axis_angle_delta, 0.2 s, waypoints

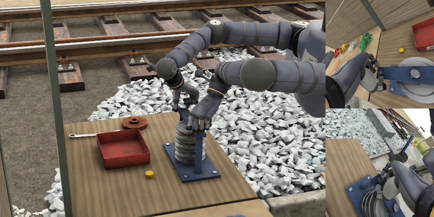R 528 -105 166, 0 0 -100, -76 -65 0, 19, tips 17 23 106, 17 70 108, 6 44 74, -10 40 66, -21 39 60. L 496 85 167, 0 0 -100, -76 -65 0, 19, tips 17 -23 106, 17 -70 108, 7 -43 74, -10 -40 66, -22 -39 59. Base. Camera 714 1505 929, -6 -90 -42, -100 7 -1

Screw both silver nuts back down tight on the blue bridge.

right position: 0.0 0.1 0.0; rotation: 0.00 -0.07 -1.00 0.9; gripper: 1.1; thumb: 0.0 0.5 0.0; index: 0.0 -0.5 0.0; middle: 0.0 0.0 0.0; ring: 0.0 0.0 0.0; little: 0.0 0.0 0.0
left position: -0.1 -0.1 0.0; rotation: 0.08 0.12 -0.99 0.8; gripper: 1.1; thumb: 0.0 -0.5 0.0; index: 0.0 0.5 0.0; middle: 0.0 0.0 0.0; ring: 0.0 0.0 0.0; little: 0.0 0.0 0.0
base: 0.0 0.0 0.1
